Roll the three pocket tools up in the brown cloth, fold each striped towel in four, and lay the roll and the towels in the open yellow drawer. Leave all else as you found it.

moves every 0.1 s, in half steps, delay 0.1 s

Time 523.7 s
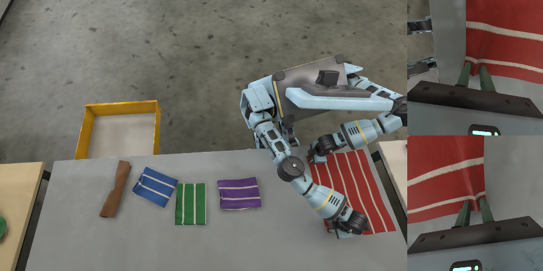C563 R645799277500600500510500400017e587744329 L636800361500600500499500400017e698702376

R498506508501500502494 L501504490500500500494
R498506508 L500504488
R499506510502500499496 L500504488500500500497
R498506508 L501504490
R500506507500500500495 L500504493500500500495
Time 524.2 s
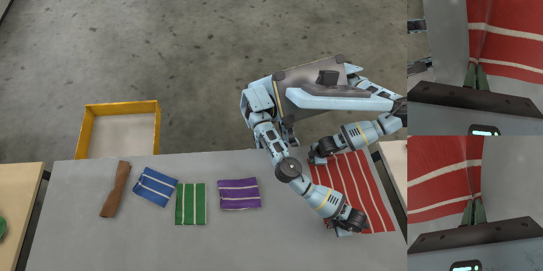C563 R645799279500600500510500400004e584744327 L635800358500600500499500400005e698703375

L501504494
R500506504 L501504494
hold
R499504503 L501502497
R501496502503504501500 L503494498500502500500
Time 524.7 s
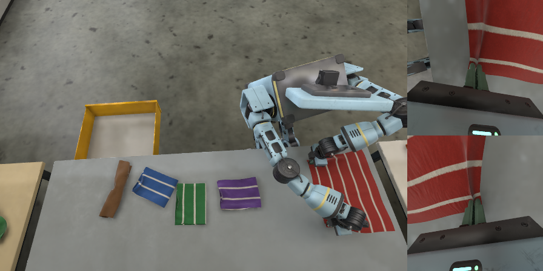C563 R645799280500600499510499400002e583744327 L635800358500600500499500400002e698703375

R501484502503508501500 L506482499500504500500
R502466503500510500500e500476500 L507466500500504500500
R500456504499510498500 L508456502500504500500
R500456504500508500500 L509456499500504500500
R501466502500508500500 L509466499500504500500
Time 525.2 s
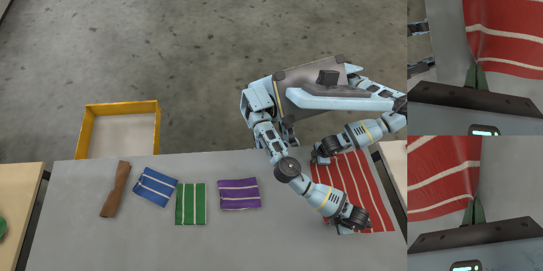C563 R645792281500600500502500400002e583739327 L637792358500600500495500400002e702700379

R503480501 L506480499500504500500
R500492500500502500500
hold
L500500500
hold
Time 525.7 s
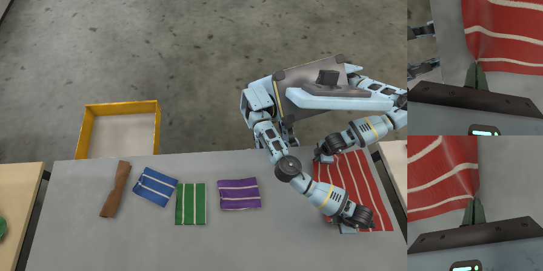C563 R645788281500600500500500400002e583738327 L638788357500600500493500400002e703699380

R500498500 L501496502
R504484502500502500500 L511484503
R509468506502504499500 L524468504497500499500
R514454508503504501500 L533454508e548496527
R515446509503504501500 L540448511497498499500e562510527
R516442511504504500500 L544444510498498501500e569520527
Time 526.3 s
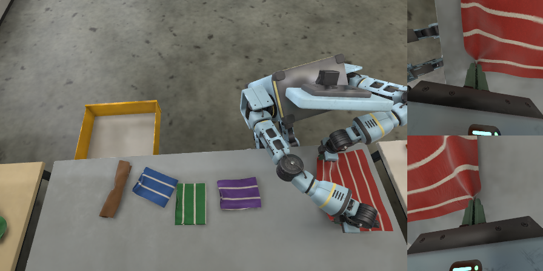C563 R647781283500600502497502400002e587733329 L644781359500600498493498400002e713698385

R511442510504504500500 L546442509498500501500e565522528
R507444512503506501500 L546446509497502499500e559520529
R506448513502510499500 L545450507497506499500e553522528
R503452512503514498500 L545454507497512499500e548516531
R500454512506518499500 L546456506498518501500e545520531
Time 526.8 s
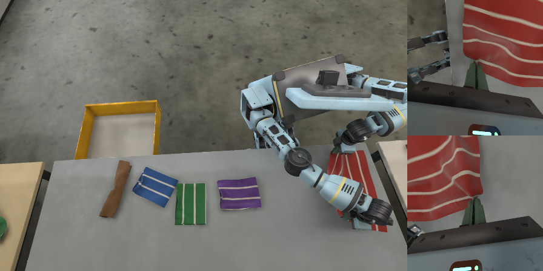C563 R650766286501600504491505401002e591726332 L656766361499600495491495401002e729703393

R500456514506520499500 L546454506498520501500e544524529
R500454514504520500500 L548456505497520499500e539518532
R497456514504520500500 L549458502497520499500
R498456515504520500500 L547456504497518499500e535516533
R498456515506520499500 L549456502497518499500e533524526
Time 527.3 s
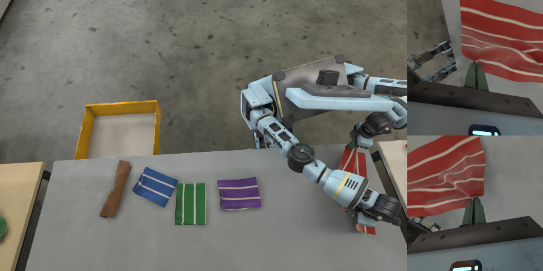C563 R649754290503600509473509404002e592720335 L669754362498600493473492404002e739708402

R497456518506520499500 L549458500497520499500
R498458520505520497500 L547458496497522502500
R497456521505522497500 L546454495497524502500
R494454525505524497500 L548454494497524502500
R494454528505526497500 L550456493497524502500
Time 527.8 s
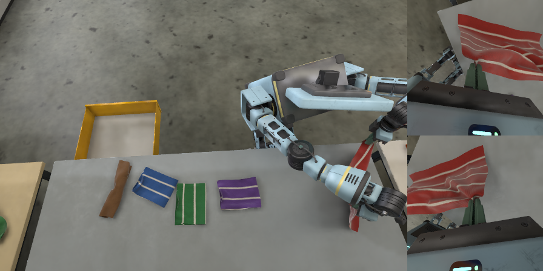C563 R648742295507599512455514412002e589715335 L682742362495599490455489412002e746712410

R492454529507526496500e469474496 L550456493497526502500
R492454529507524496500 L549456491497526502500
R493456530507524496500 L546456490497526502500
R492458533507526496500 L546458490497526502500
R492460533507526496500 L543460490497526502500e502490515
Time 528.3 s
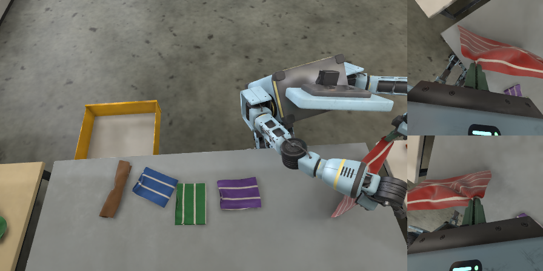C563 R646730303513598515436520425002e580709334 L695730359489599489435485425002e748713414

R493460535505526497500 L542462488497526502500e500488512
R496460538506526499500 L541462486498526504500
R497462540506526499500 L539464483500526504500
R497464540505526497500 L537466479500528504500
R494466539505526497500 L534466479499528503500e487482491
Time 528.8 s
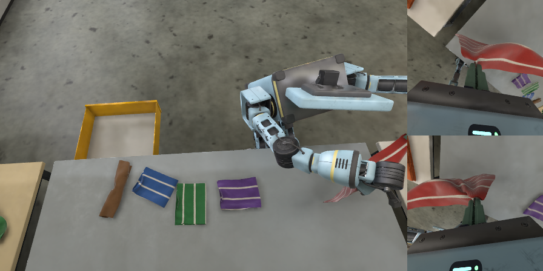C563 R645719313520597515421525444002e572705334 L706719355483598491420481443002e747711413

R496470538505526497500 L529470479498526504500e486470500
R497474537505526497500 L524474482498526504500e485468502
R497478533506522499500 L518482484499522503500e483470499
R496482528506516499500 L515484486502518503500e482472497
R497486525503514498500 L510486486502516503500e482474497
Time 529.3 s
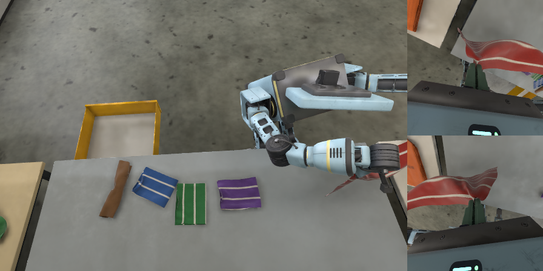C563 R643712323525596514411528464002e567702335 L713712350478597495410478463002e743703413

R497490521503514498500 L508488490499514503500e486478500
R499494513 L504494495498510501500e493488500
hold
L500502500500500500500
L500502500
